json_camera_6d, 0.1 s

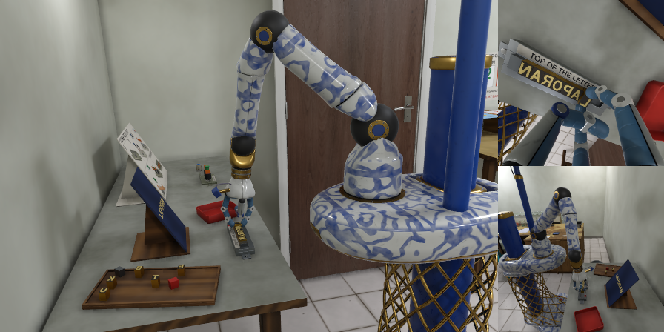R -33 175 1161, -6 96 26, -19 -26 95, 27, tips 0 28 103, 16 8 147, -16 9 147. Base. Camera 523, -5 -96 -27
{"arm": {"position": [-0.033, 0.175, 1.161], "rotation": [-0.979, -0.012, -0.202, -0.192, -0.264, 0.945], "gripper": 0.027, "thumb": [0.000, 0.028, 0.103], "index": [0.016, 0.008, 0.147], "middle": [-0.016, 0.009, 0.147]}, "base": [0.000, 0.000, 0.000]}

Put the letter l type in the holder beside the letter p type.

{"arm": {"position": [-0.036, 0.178, 1.161], "rotation": [-0.983, 0.058, -0.174, -0.183, -0.267, 0.946], "gripper": 0.012, "thumb": [0.000, 0.029, 0.102], "index": [0.009, 0.008, 0.145], "middle": [-0.009, 0.008, 0.144]}, "base": [0.000, 0.000, 0.000]}
